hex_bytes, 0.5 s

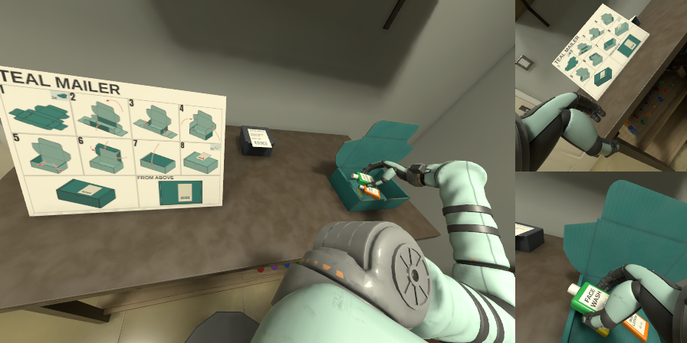R 455 334 397, -47 88 9, 16 -1 99, 41, tips 12 11 104, 17 64 105, 3 65 105. L -357 349 -48, -1 99 16, 6 16 -99, 44, tips 13 -11 105, 18 -68 105, 3 -68 106. Base. Head -54 35. Camera 447, 16 69 71, 98 -22 0

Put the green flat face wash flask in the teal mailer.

71D8C97AA7B0804886ABB8037C380E80283081580C8017F37FF7FE80180080080073E800800800800800800800800800800800800800800
